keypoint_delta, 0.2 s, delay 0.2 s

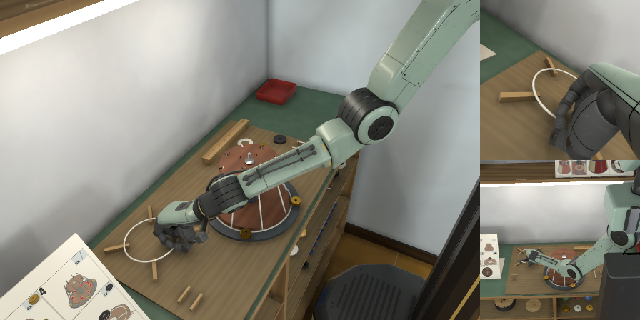R -213 757 572, -19 98 -8, -89 -14 42, 0, tips 22 45 128, 26 61 130, 8 52 86, -14 49 77. Base. Camera 779, -3 63 77, 100 5 0

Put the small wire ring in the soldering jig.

R486443506495500504495499503t501504499i501496498m500500495r500501495 B500500500
